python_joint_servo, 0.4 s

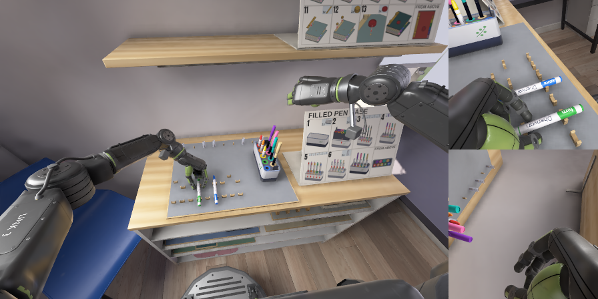R joints 80 76 -65 111 85 -43 -57, 551 -313 315, 78 -20 -59, 25 97 1, 8, tips 20 27 125, 21 61 126, 5 39 109, -9 34 64, -20 35 59. L joints 72 21 -93 58 128 -73 -56, 458 46 24, -47 -1 -88, -1 100 0, 5, tips 22 -30 125, 21 -64 125, 5 -37 69, -9 -34 64, -20 -36 59. Torso joints 395. Base. Camera 103 -12 585, 69 -9 -72, -13 -99 0
right.servo_j([1.395, 1.321, -1.133, 1.937, 1.476, -0.756, -0.993])
right.gripper.move(0.008)
right.move_thumb(0.020, 0.027, 0.125)
right.move_index(0.021, 0.061, 0.126)
right.move_middle(0.005, 0.039, 0.109)
right.move_ring(-0.009, 0.034, 0.064)
right.move_little(-0.020, 0.035, 0.059)
left.servo_j([1.259, 0.362, -1.626, 1.008, 2.233, -1.270, -0.975])
left.gripper.move(0.005)
left.move_thumb(0.022, -0.030, 0.125)
left.move_index(0.021, -0.064, 0.125)
left.move_middle(0.005, -0.037, 0.069)
left.move_ring(-0.009, -0.034, 0.064)
left.move_little(-0.020, -0.036, 0.059)
torso.move(0.395)
base.move(0.000, 0.000, 0.000)

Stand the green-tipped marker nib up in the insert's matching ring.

right.move_thumb(0.020, 0.027, 0.124)
right.move_index(0.021, 0.060, 0.125)
right.move_ring(-0.009, 0.035, 0.064)
right.move_little(-0.019, 0.034, 0.060)
left.servo_j([1.259, 0.361, -1.626, 1.007, 2.233, -1.271, -0.975])
left.gripper.move(0.000)
left.move_thumb(0.022, -0.044, 0.122)
left.move_index(0.021, -0.056, 0.123)
left.move_ring(-0.009, -0.033, 0.065)
left.move_little(-0.019, -0.035, 0.059)
